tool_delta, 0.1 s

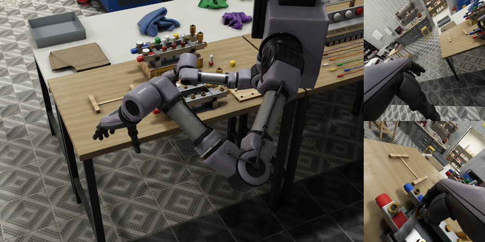R -66 1234 1806, -1 100 0, -69 -1 73, 3, tips 14 41 121, 21 57 124, 5 61 124, -12 43 55, -28 40 51. L -173 877 1040, 0 100 0, 76 0 -65, 96, tips 15 12 123, 26 -105 124, 5 -106 125, -16 -106 122, -40 -102 103. Base. Camera 1335, 0 61 79, 100 1 0

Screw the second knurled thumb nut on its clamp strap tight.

R498497508502499523497t502502499i500496499m500494497r500499500l500500500 L500501500500500500500t500500500
